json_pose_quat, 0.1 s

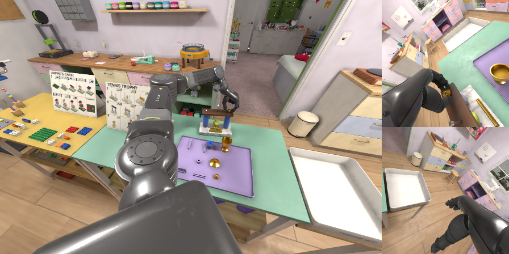R 457 -209 381, 0 0 -100, 100 0 0, 96, tips 15 -12 123, 21 106 124, 4 106 125, -13 107 122, -28 104 102. L 485 561 165, 0 0 -100, -81 59 0, 16, tips 16 -32 124, 24 -63 125, 6 -63 125, -10 -43 56, -22 -42 51. Base. Head 66 42. Camera 33 78 613, 29 67 -68, 91 -41 -1
{"right": {"position": [0.457, -0.209, 0.381], "rotation": [0.000, 0.707, 0.707, -0.001], "gripper": 0.096, "thumb": [0.015, -0.012, 0.123], "index": [0.021, 0.106, 0.124], "middle": [0.004, 0.106, 0.125], "ring": [-0.013, 0.107, 0.122], "little": [-0.028, 0.104, 0.102]}, "left": {"position": [0.485, 0.561, 0.165], "rotation": [0.002, 0.451, -0.892, 0.000], "gripper": 0.016, "thumb": [0.016, -0.032, 0.124], "index": [0.024, -0.063, 0.125], "middle": [0.006, -0.063, 0.125], "ring": [-0.010, -0.043, 0.056], "little": [-0.022, -0.042, 0.051]}, "base": [0.000, 0.000, 0.000], "head": [1.147, 0.738]}

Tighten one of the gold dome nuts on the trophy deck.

{"right": {"rotation": [0.000, 0.707, 0.707, 0.000]}, "left": {"position": [0.487, 0.562, 0.166], "rotation": [0.002, 0.291, -0.957, 0.000], "gripper": 0.000, "thumb": [0.015, -0.052, 0.117], "index": [0.022, -0.054, 0.122], "middle": [0.006, -0.052, 0.121], "little": [-0.021, -0.041, 0.051]}}
